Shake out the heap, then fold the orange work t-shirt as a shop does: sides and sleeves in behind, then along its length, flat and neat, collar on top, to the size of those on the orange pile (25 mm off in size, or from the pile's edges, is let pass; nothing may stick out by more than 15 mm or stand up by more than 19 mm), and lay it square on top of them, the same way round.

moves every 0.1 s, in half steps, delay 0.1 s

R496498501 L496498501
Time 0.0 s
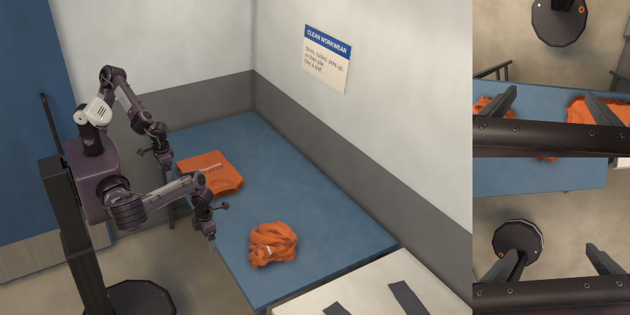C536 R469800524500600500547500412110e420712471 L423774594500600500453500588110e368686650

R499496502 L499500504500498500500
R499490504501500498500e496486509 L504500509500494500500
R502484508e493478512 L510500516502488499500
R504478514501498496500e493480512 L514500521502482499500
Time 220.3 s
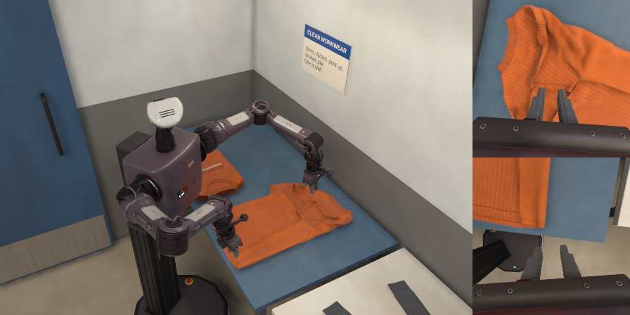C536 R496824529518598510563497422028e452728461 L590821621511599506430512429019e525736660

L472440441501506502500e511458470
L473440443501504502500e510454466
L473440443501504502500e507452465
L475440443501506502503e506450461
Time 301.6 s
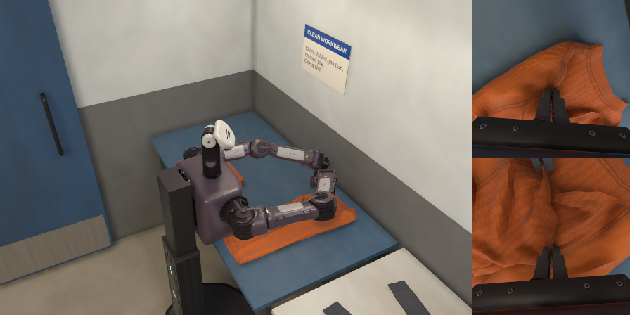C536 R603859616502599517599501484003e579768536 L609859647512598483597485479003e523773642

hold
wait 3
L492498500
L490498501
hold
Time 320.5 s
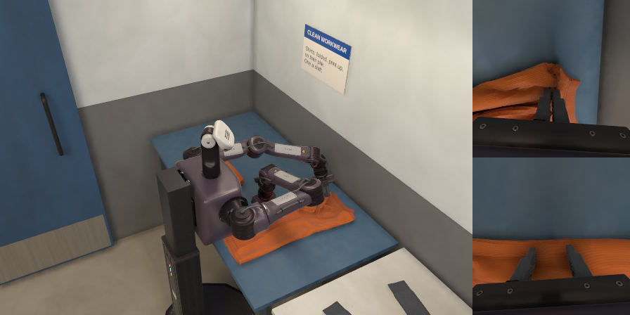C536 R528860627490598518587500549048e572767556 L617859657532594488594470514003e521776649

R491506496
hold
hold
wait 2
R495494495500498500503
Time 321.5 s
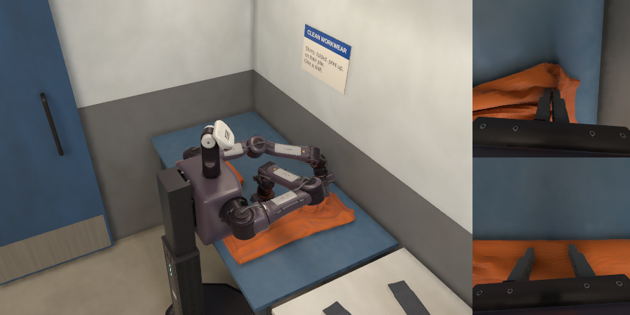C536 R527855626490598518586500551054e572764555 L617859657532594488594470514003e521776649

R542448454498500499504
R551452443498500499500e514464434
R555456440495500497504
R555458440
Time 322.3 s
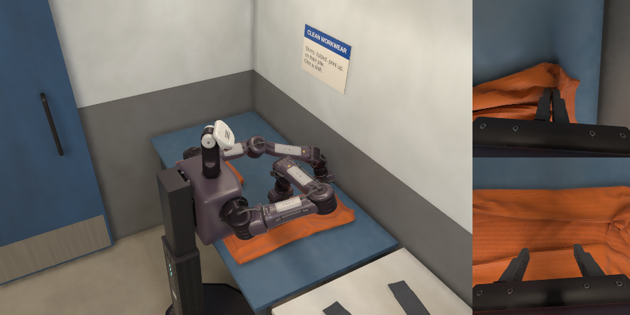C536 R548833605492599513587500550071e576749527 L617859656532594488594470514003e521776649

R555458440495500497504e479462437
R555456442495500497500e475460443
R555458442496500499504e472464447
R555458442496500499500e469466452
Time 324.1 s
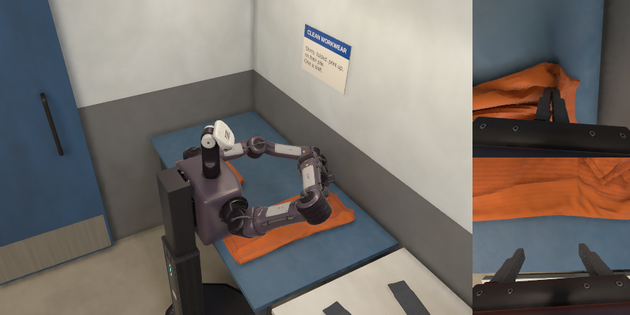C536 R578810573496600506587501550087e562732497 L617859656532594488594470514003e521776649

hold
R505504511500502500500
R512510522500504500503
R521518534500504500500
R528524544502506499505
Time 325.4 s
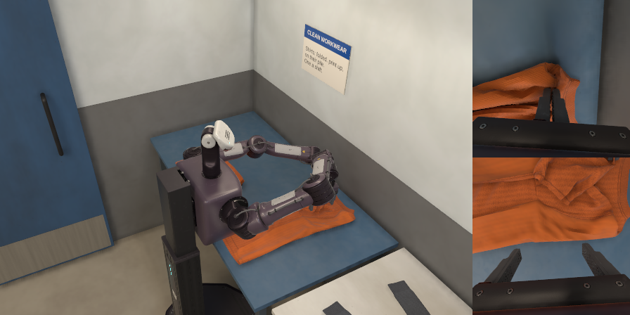C536 R596827601496600508593501537098e571738527 L617859656532594488594470514003e521776649

R522520536501506498500
R514512523501504498500
R507504511
hold
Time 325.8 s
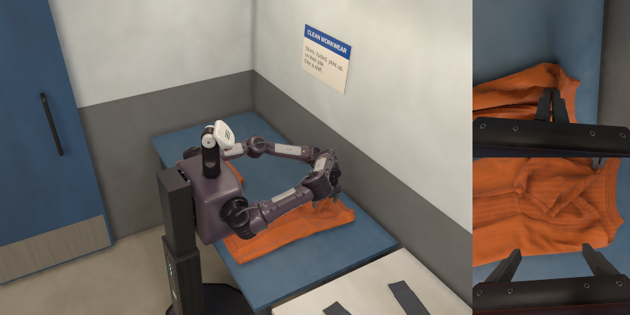C536 R602831610497600509594500533098e572743536 L617859656532594488594470514003e521775649

R498500501
hold
R498500501500502500496
R499504502502504499500
R498508507502508499486
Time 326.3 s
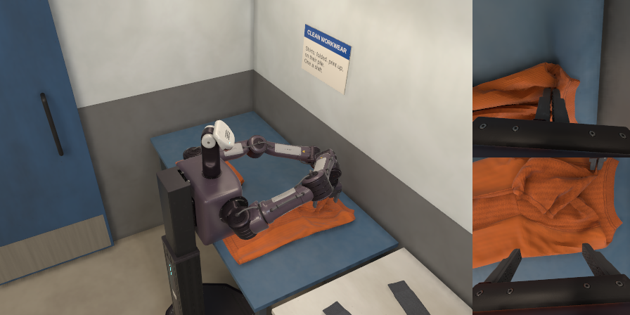C536 R602832610497599510595500532098e572743537 L617859656532594488594470514003e521775649

R495512512502514501500
R494518516504520501485
R495522520506524500500
R495526522506526500486e506520509
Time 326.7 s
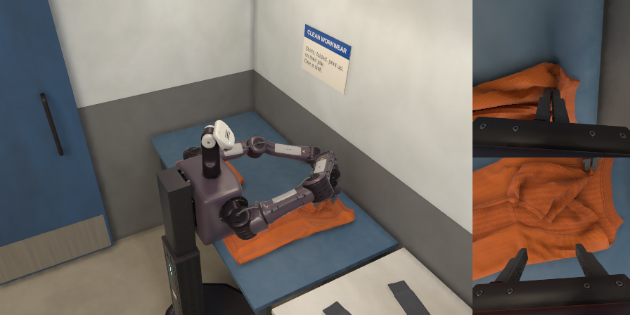C536 R602835613498599512598500522071e573746537 L617859656532594488594470514003e521775649

R496526524506526500500
R493526522506528500486
R494524524508528500500
R493526522506526498486
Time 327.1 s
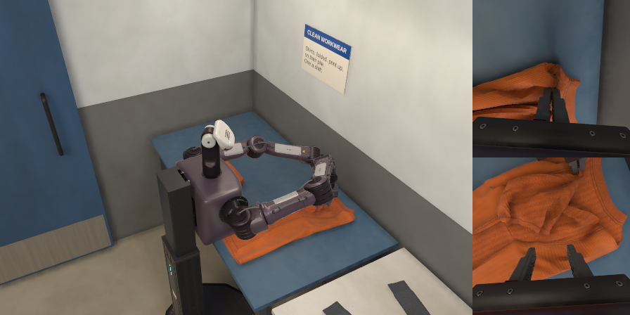C536 R601841618500599517600500501043e575750538 L617859656532594488594470514003e521775649

R495526522506526498500
R496526524506526500500
R496534516504518501500
R497542511
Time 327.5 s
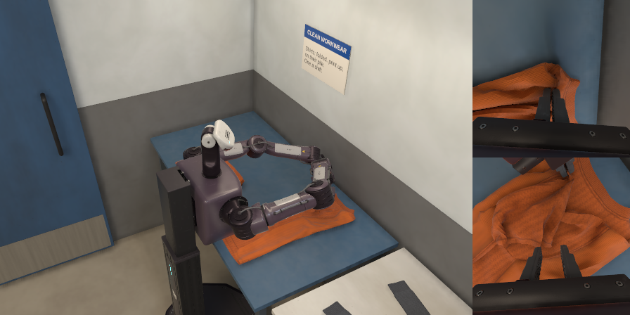C536 R600847623504598521598500481029e576756539 L617859656532594488594470514003e521775649

R500542506502502499500
R499538504
R499528502
R499518502
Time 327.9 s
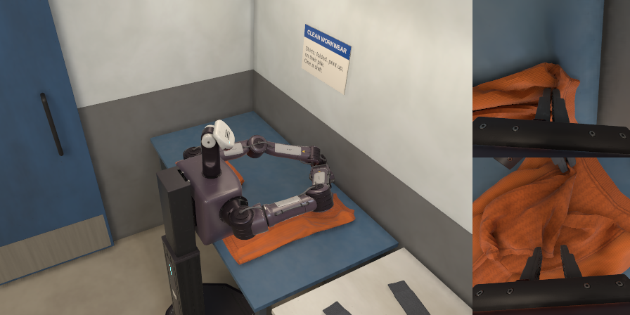C536 R600856625505597522597500477029e577762542 L617859656532594488594470514003e521775649

R498510501
R498502501500500500497
R498498499500500500496
R498498499500500500508e496494509
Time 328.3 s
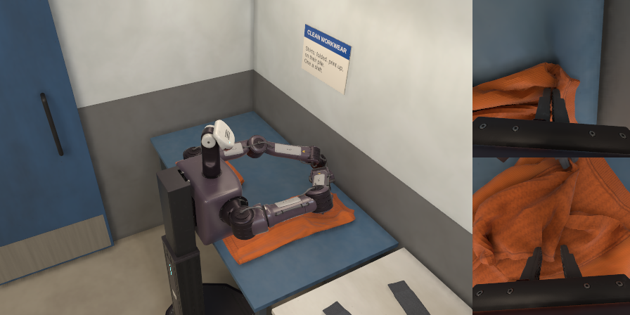C536 R600859625505597522597500477029e577764542 L617859656532594488594470514003e521775649

Re496494509
R500498500499500498503
hold
R498500499500500500500
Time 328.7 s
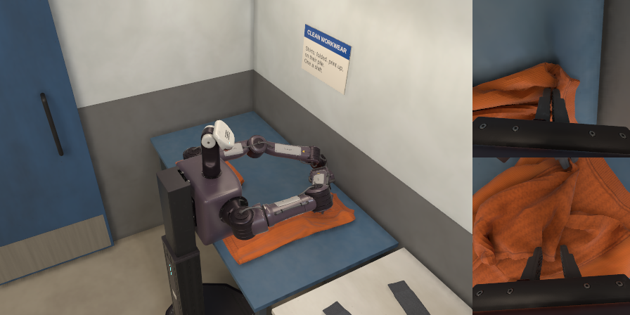C536 R600858625505597522597500477028e576762543 L617859656532594488594470514003e521775649

hold
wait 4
R499498498
hold
hold
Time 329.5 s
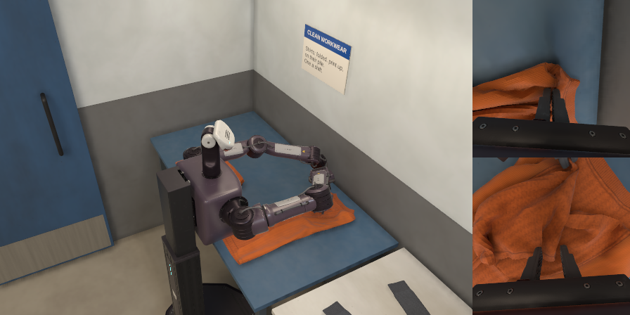C536 R600859625505597522597500477028e576762543 L617859656532594488594470514003e521775649

hold
R500500500500500500492
hold
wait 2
R498498499500500500503
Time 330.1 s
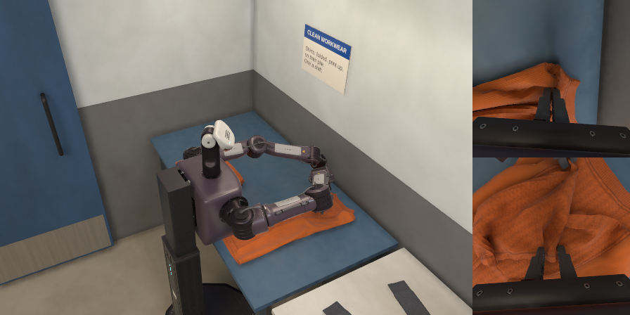C536 R600859625505597522597500477020e576762543 L617859656532594488594470514003e521775649

hold
R500500500500500500497
R502500499
R501500498500500500490
R501500498
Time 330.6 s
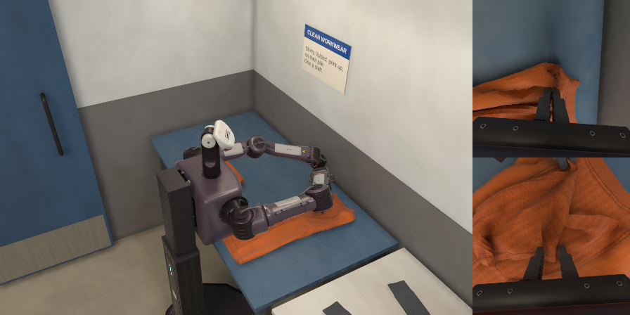C536 R601859625505597522597500477023e576762543 L617859656532594488594470514003e521775649

R503500497
R504500499
R506500498500500500493
R508500498500500500493
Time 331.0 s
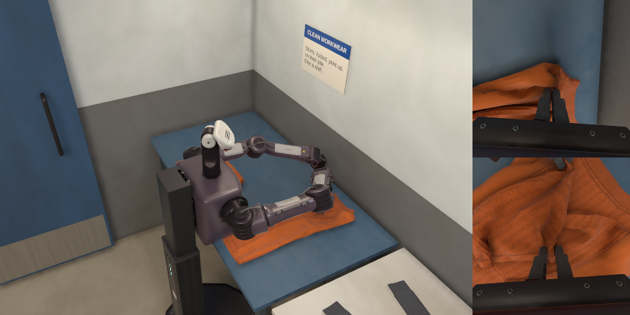C536 R602859625505597522597500477013e577763542 L617859656532594488594470514003e521775649

R507500496
hold
hold
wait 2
R498494501
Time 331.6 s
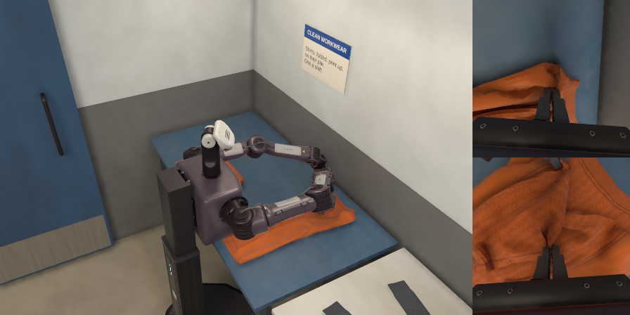C536 R603859624505597522597500477004e577763542 L617859656532594488594470514003e521775649

R499486502
R499478504
R500472506498500499495
R500466506
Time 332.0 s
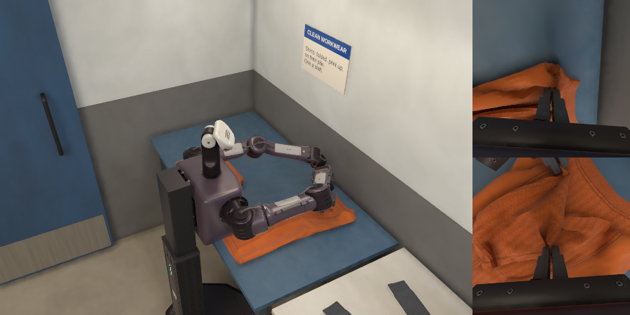C536 R603856625505597522597500477004e576762542 L617859656532594488594470514003e521775649

R498462509500498500500
R503464510500490500500
R511466512499482498500
R514466513499478498500
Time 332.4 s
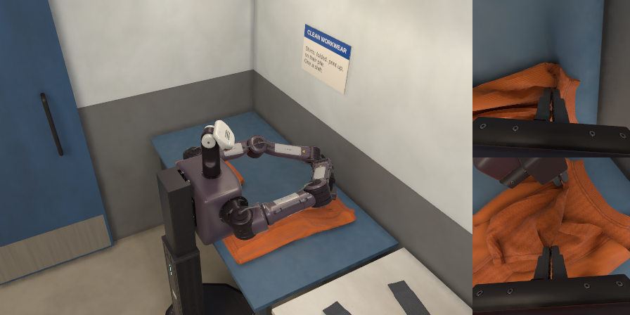C536 R604848627505597522598499482003e575758544 L617859656532594488594470514003e521775649

R516466512500476500500
R517468510500476500500
R519472508499480498500
R519480501499488498500
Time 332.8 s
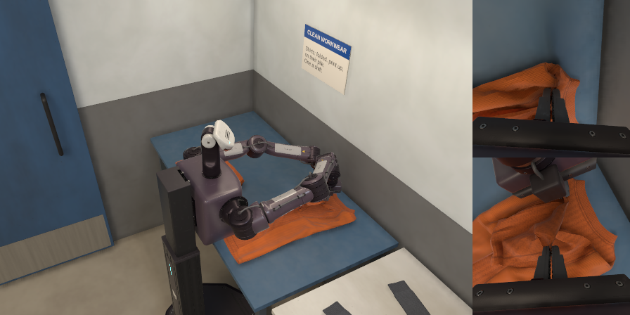C536 R608842630501598522600499498003e573755548 L617859656532594488594470514003e521775649

R521486494
R519492493
R513494495
R505498497
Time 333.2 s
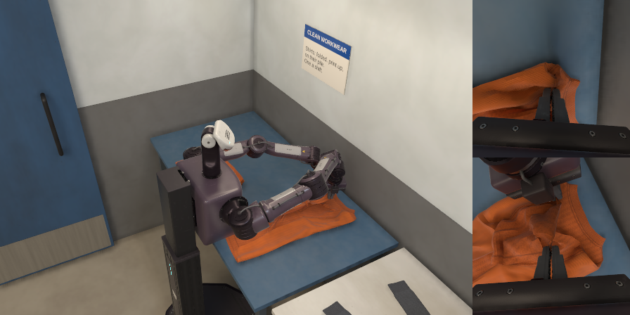C536 R613838629501598522600498504003e572754550 L617859656532594488594470514003e521775649

hold
hold
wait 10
R497502495 L495502497
R496508491 L495500497
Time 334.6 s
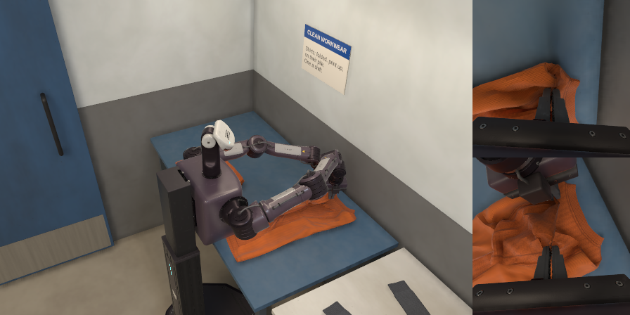C536 R613838629501598522600498504003e572754551 L617859656532594488594470514003e521775649

R493514487 L495494495
R492518484 L494490493
R491522480502498501500 L495486495
R488524476e509508485 L495484495
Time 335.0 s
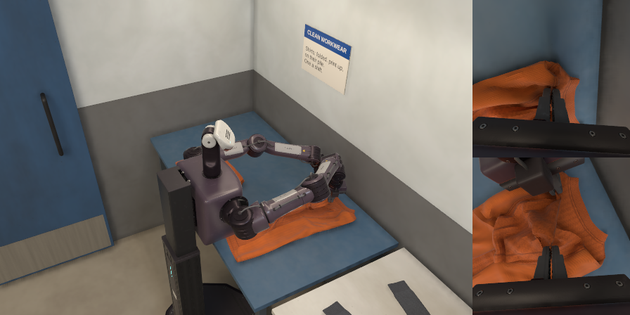C536 R613842626501598522600498504003e573755547 L617858656532594488594470514003e520774650

R490526476 L496486491
R492528477 L497492488
R494530479 L500496485
R496530478 L500500485
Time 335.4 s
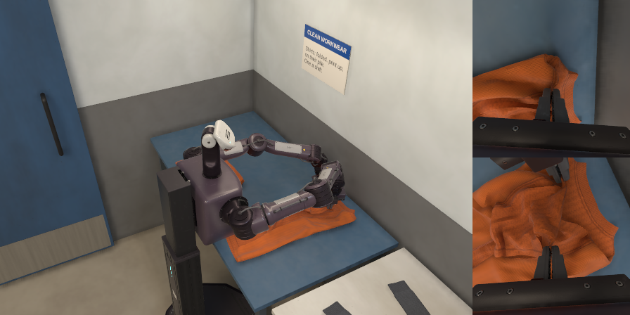C536 R611847622500597523600499504003e575756542 L618856654532594488594470514003e520773649

R495530483 L499506488
R495530489 L496510493
R494530493 L495510497
R495526495 L494510500
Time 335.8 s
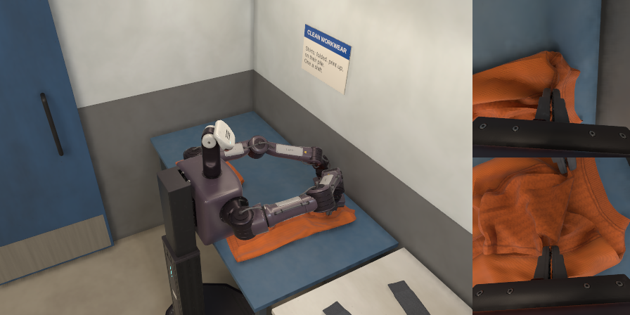C536 R611855618500597523600499504003e577760539 L619858652532594488594470514003e522775647

R495518497 L493506498
R496512499 L493504498
R498506499
hold
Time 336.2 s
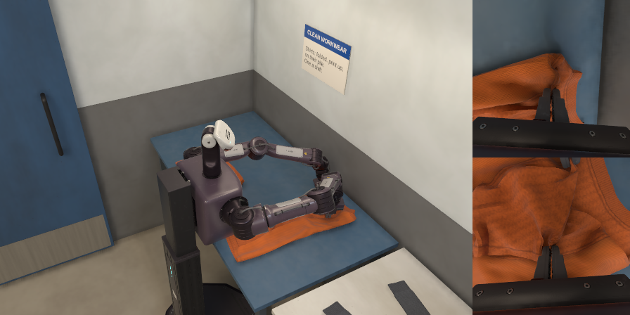C536 R610859618500597523600499504003e577762539 L619859652532594488594470514003e522776646

hold
hold
L494502500500500500513
hold
hold
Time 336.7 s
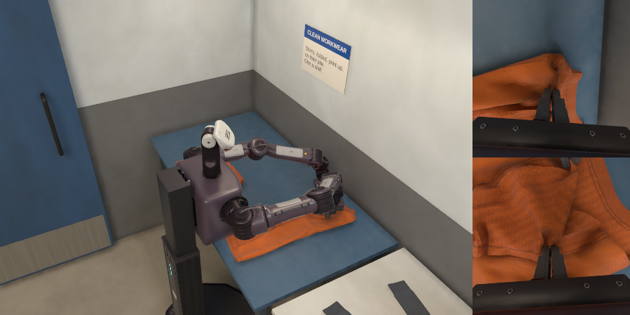C536 R610859618500597523600499504003e577762539 L619859652532594488594470514003e522776646

hold
hold
hold
L491504498
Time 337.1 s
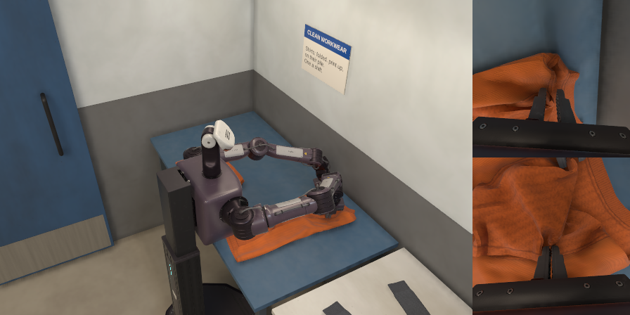C536 R610859618500597523600499504003e577762539 L620859652532594488594469514016e522776645

hold
L494502500
L498502499
L500500500
L499496498
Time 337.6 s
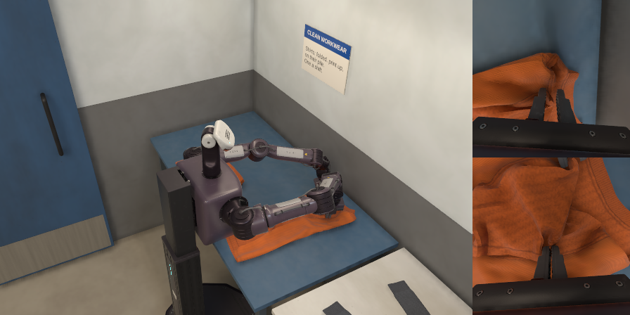C536 R610859618500597523600499504003e577762539 L620859652532594488594470514016e523777644

L496494499
hold
L494496500499500498500
hold
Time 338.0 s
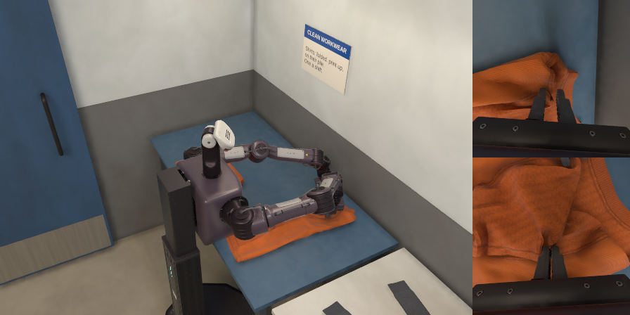C536 R610859618500597523600499504003e577762539 L621858652532594488594470514016e523778642

hold
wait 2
L490496501
hold
hold
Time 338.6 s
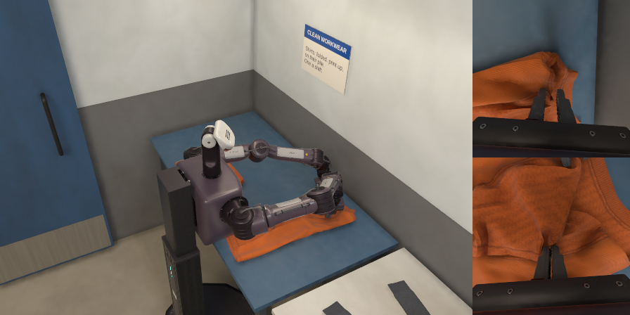C536 R610859618500597523600499504003e577762539 L621858652532594488594470514016e523777643

hold
hold
L491486498
L489472499
L488454501
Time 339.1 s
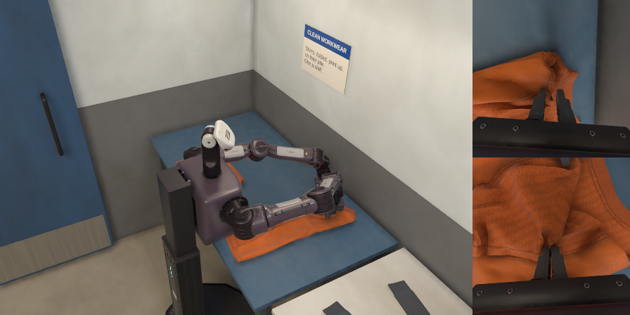C536 R610859618500597523600499504003e577762539 L621857652532594488594470514016e522776644

L484446500501498502510
L465446499500494506500
L445452494498490509524
L428460494499488511500
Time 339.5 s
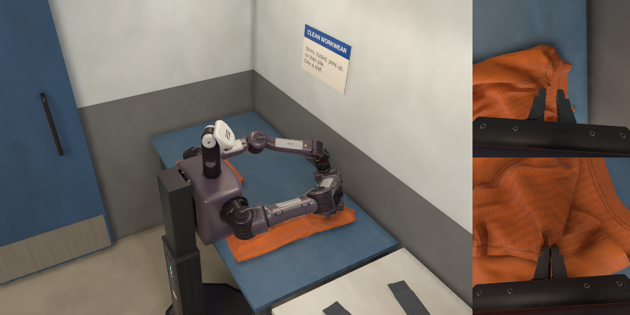C536 R610859618500597523600499504003e577762539 L617846652531595489594471516016e520767650

L417468493500486515538
L417472491498484515500
L417472491498484515523
L417472491498484517500
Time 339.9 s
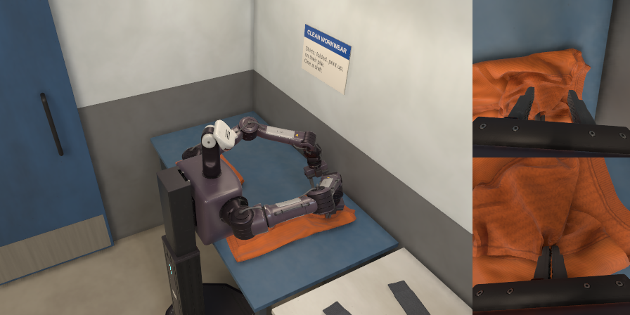C536 R610859618500597523600499504003e577762539 L601838650523597491594480527055e510758664

L417472491498482517515
L419472490498482515500e470470520
L419474490498484515511e468456512
L425474491500486515500e472454505
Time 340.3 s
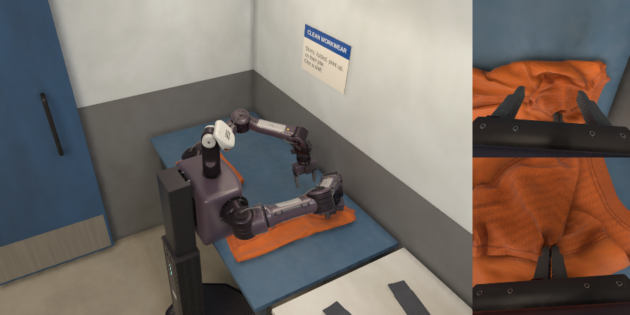C536 R610859618500597523600499504003e577762539 L583832648514599492592490539084e502752671

L436478492499488513505e478464502
L453484494499490511500e483472498
L466490496498494509500e490478494
L481494499499496504500
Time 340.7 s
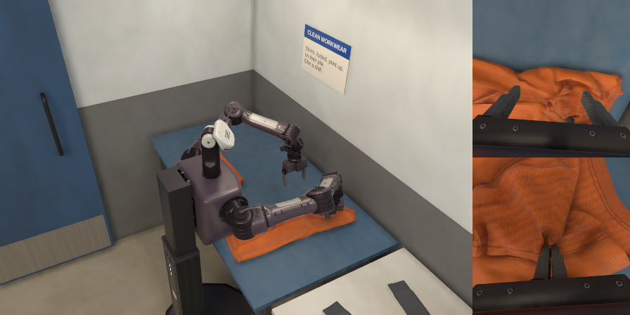C536 R610859618500597523600499504003e577762539 L570827647506600493588498548099e495743673

L493498498
hold
hold
hold
hold
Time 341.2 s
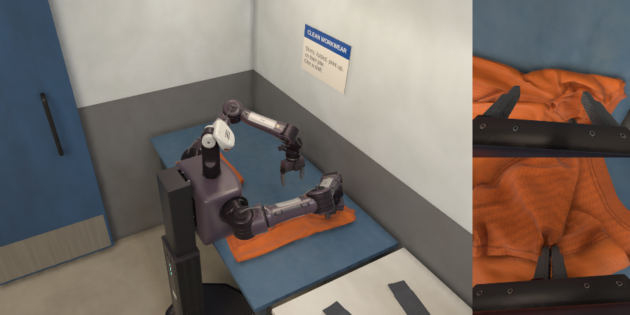C536 R610859618500597523600499504003e577762539 L568827647504600492587500549099e494741673

L500498500
L502500499
L501500498
L499500498
hold
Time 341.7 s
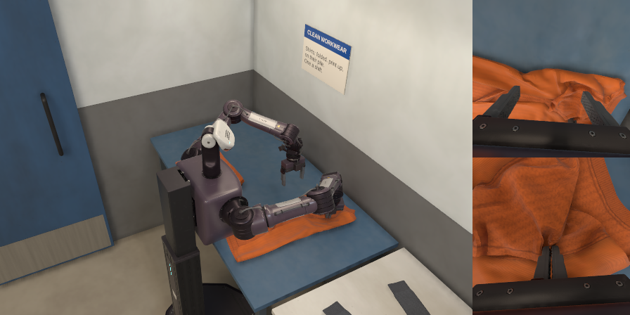C536 R610859618500597523600499504003e577762539 L568827647504600492587500549099e495742673

hold
L495506495
L489512490500500500497
L483522484
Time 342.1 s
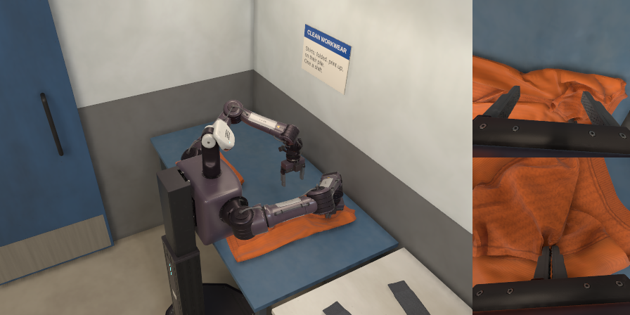C536 R610859618500597523600499504003e577762539 L568828646504600492587500549099e495742673

L480528478502500499500
L476536473502500501500
L474540470502500501494
L473542468
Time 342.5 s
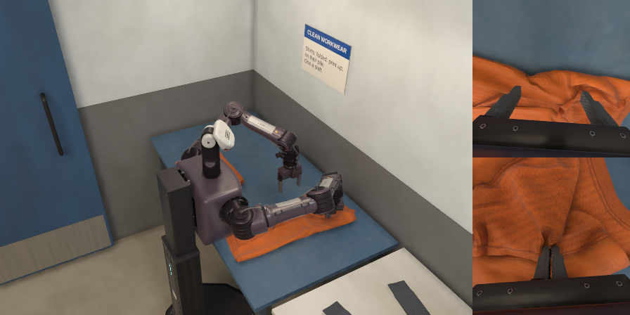C536 R610859618500597523600499504003e577762539 L563835641503600494587500549091e495745674

L473542468502498499500
L472542470502498501500e514516496
L474542472502500501497e515514494
L482546478
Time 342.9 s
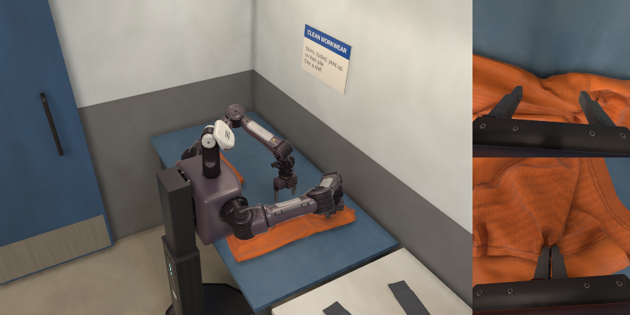C536 R610859618500597523600499504003e577762539 L558845634503600495587500550088e496749675

L489552488
L495550497
L498544501
L498532499
